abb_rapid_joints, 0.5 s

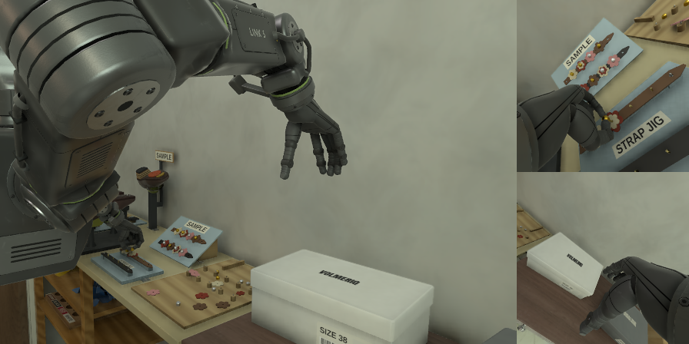R joints 37 121 -12 124 111 -64 26, 372 -372 419, 0 0 -100, 100 0 0, 81, tips 13 -10 103, 18 89 104, 3 90 105, -11 90 102, -24 88 86. L joints 86 83 -118 95 67 -22 28, 475 472 46, 0 0 -100, -100 1 0, 2, tips 15 -28 90, 15 -47 92, 5 -37 53, -9 -36 47, -18 -35 43. Torso joints 759. Base. Camera -104 -767 494, 68 72 -13, 73 -68 2
T_ROB_R: MoveAbsJ [36.5,121.1,-11.8,124.0,111.4,-63.9,25.8], vmax, fine, tool0;
T_ROB_R: g_MoveTo 80.6;
T_ROB_R: Set_thumb [12.5,-10.4,103.3];
T_ROB_R: Set_index [17.7,89.0,104.3];
T_ROB_R: Set_middle [3.3,89.6,105.3];
T_ROB_R: Set_ring [-10.5,89.9,102.2];
T_ROB_R: Set_little [-23.7,87.8,85.8];
T_ROB_L: MoveAbsJ [85.6,82.9,-118.2,94.5,66.9,-22.2,27.8], vmax, fine, tool0;
T_ROB_L: g_MoveTo 1.6;
T_ROB_L: Set_thumb [15.0,-28.2,90.5];
T_ROB_L: Set_index [15.4,-47.3,92.1];
T_ROB_L: Set_middle [5.5,-37.5,53.0];
T_ROB_L: Set_ring [-8.6,-35.6,47.2];
T_ROB_L: Set_little [-18.3,-35.0,42.9];
Set_torso [759.3];
Set_base [0.0,0.0,0.0];

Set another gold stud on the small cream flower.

T_ROB_L: MoveAbsJ [83.6,81.7,-118.4,93.7,63.2,-20.0,31.7], vmax, fine, tool0;
T_ROB_L: g_MoveTo 0.0;
T_ROB_L: Set_thumb [15.8,-35.0,88.0];
T_ROB_L: Set_index [16.8,-40.4,88.6];
T_ROB_L: Set_ring [-8.9,-34.9,47.7];
T_ROB_L: Set_little [-18.0,-35.0,42.9];
Set_base [-0.1,0.2,0.0];
